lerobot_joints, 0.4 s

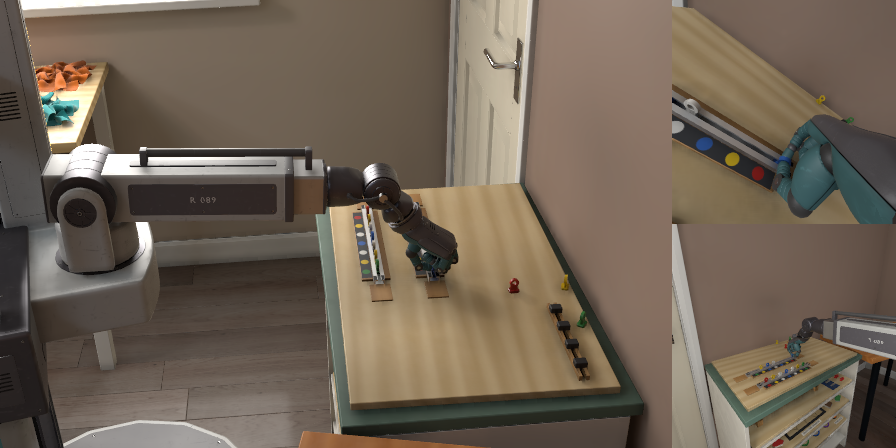R joints 13 87 37 0 -53 7, 654 -122 807, -4 8 -100, 95 -31 -6, 0, tips 18 40 104, 20 54 103, 7 33 70, -8 29 64, -17 31 56. Torso joints 543. Base. Camera 72 -1527 1793, 23 84 -50, 96 -29 -3
{"j1.pos": 13.1, "j2.pos": 86.6, "j3.pos": 36.7, "j4.pos": 0.0, "j5.pos": -53.0, "j6.pos": 6.6, "grip.pos": 0, "thumb_x.pos": 17.8, "thumb_y.pos": 40.3, "thumb_z.pos": 103.6, "index_x.pos": 19.8, "index_y.pos": 53.7, "index_z.pos": 103.0, "middle_x.pos": 6.9, "middle_y.pos": 32.5, "middle_z.pos": 69.8, "ring_x.pos": -7.9, "ring_y.pos": 29.0, "ring_z.pos": 63.6, "little_x.pos": -16.8, "little_y.pos": 30.9, "little_z.pos": 55.9, "t1.pos": 542.9, "forward.pos": 0.0, "left.pos": 0.0, "turn_left.pos": 0.0}

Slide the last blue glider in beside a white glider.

{"j1.pos": 8.1, "j2.pos": 86.6, "j3.pos": 40.5, "j4.pos": -3.7, "j5.pos": -53.7, "j6.pos": 13.4, "grip.pos": 0, "thumb_x.pos": 20.8, "thumb_y.pos": 60.3, "thumb_z.pos": 87.6, "index_x.pos": 24.8, "index_y.pos": 34.7, "index_z.pos": 86.0, "middle_x.pos": 6.9, "middle_y.pos": 32.6, "middle_z.pos": 69.9, "ring_x.pos": -8.5, "ring_y.pos": 29.3, "ring_z.pos": 62.4, "little_x.pos": -16.8, "little_y.pos": 30.9, "little_z.pos": 56.9, "t1.pos": 542.8, "forward.pos": 0.1, "left.pos": 0.0, "turn_left.pos": 0.0}
